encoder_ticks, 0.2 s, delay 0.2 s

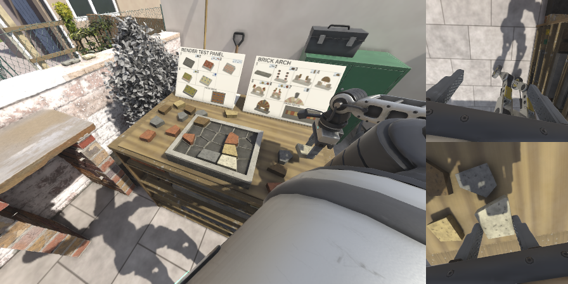R joints 95 126 -110 112 -99 76 135, 157 -555 80, 0 -1 -100, 53 -85 1, 51. L joints 149 79 -119 107 -71 115 -131, 330 400 359, 0 0 -100, 33 -94 0, 110. Torso joints 446. Base. Head -37 47. Camera 103 -48 499, 54 -41 -73, -60 -80 0
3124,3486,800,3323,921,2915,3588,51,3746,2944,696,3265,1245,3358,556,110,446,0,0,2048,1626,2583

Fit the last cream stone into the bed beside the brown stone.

3125,3376,896,3367,966,3013,3391,41,3746,2944,696,3265,1244,3358,555,110,447,0,0,2048,1626,2583
